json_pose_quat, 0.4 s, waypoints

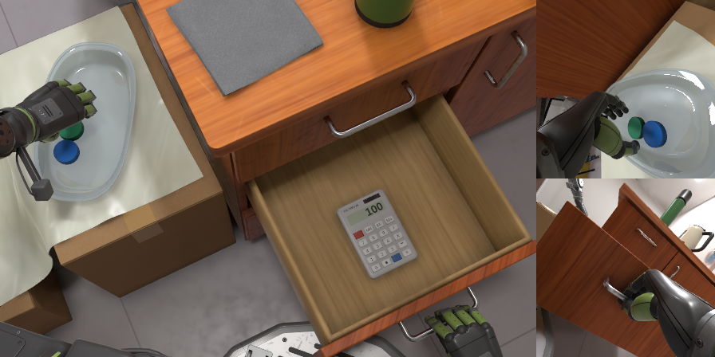R 286 -101 403, 46 46 -76, 54 55 64, 0, tips 14 48 122, 21 53 126, 4 48 124, -12 48 121, -28 59 110. L 396 596 470, 18 29 -94, -84 54 0, 56, tips 15 -11 124, 21 -83 125, 4 -83 125, -12 -84 122, -28 -86 109. Camera 107 124 1485, 29 11 -95, 33 -94 -1
{"right": {"position": [0.286, -0.101, 0.403], "rotation": [0.132, 0.356, 0.869, 0.317], "gripper": 0.000, "thumb": [0.014, 0.048, 0.122], "index": [0.021, 0.053, 0.126], "middle": [0.004, 0.048, 0.124], "ring": [-0.012, 0.048, 0.121], "little": [-0.028, 0.059, 0.110]}, "left": {"position": [0.396, 0.596, 0.470], "rotation": [0.150, -0.474, 0.864, 0.084], "gripper": 0.056, "thumb": [0.015, -0.011, 0.124], "index": [0.021, -0.083, 0.125], "middle": [0.004, -0.083, 0.125], "ring": [-0.012, -0.084, 0.122], "little": [-0.028, -0.086, 0.109]}}

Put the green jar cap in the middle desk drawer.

{"right": {"position": [0.283, -0.103, 0.406], "rotation": [0.134, 0.359, 0.868, 0.317], "thumb": [0.019, 0.074, 0.108], "index": [0.020, 0.033, 0.116], "middle": [0.005, 0.042, 0.121], "ring": [-0.012, 0.044, 0.119], "little": [-0.027, 0.055, 0.109]}, "left": {"position": [0.395, 0.596, 0.450], "rotation": [0.150, -0.474, 0.864, 0.083], "gripper": 0.057, "middle": [0.004, -0.082, 0.125]}}
